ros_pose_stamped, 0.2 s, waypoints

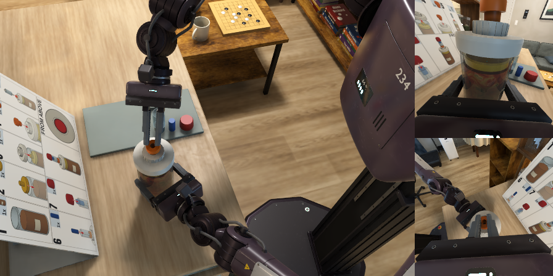R 537 -63 212, 11 69 -72, 99 -16 0, 13. L 538 -63 59, 54 -82 -21, -83 -55 0, 85. Base. Camera 513 390 884, -12 -55 -83, -99 12 6
right_pose: {position: {x: 0.5368, y: -0.0627, z: 0.2117}, orientation: {x: -0.705, y: -0.601, z: -0.287, w: 0.244}}
right_gripper: {position: 0.0128}
left_pose: {position: {x: 0.5382, y: -0.0631, z: 0.0592}, orientation: {x: 0.684, y: -0.367, z: 0.556, w: 0.298}}
left_gripper: {position: 0.0855}
base: {forward: 0.0000, left: 0.0000, turn_left: 0.000}

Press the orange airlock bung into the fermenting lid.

right_pose: {position: {x: 0.5370, y: -0.0631, z: 0.2113}, orientation: {x: -0.705, y: -0.601, z: -0.287, w: 0.243}}
left_pose: {position: {x: 0.5380, y: -0.0636, z: 0.0595}, orientation: {x: 0.685, y: -0.368, z: 0.555, w: 0.298}}
left_gripper: {position: 0.0760}
base: {forward: -0.0001, left: 0.0000, turn_left: 0.000}
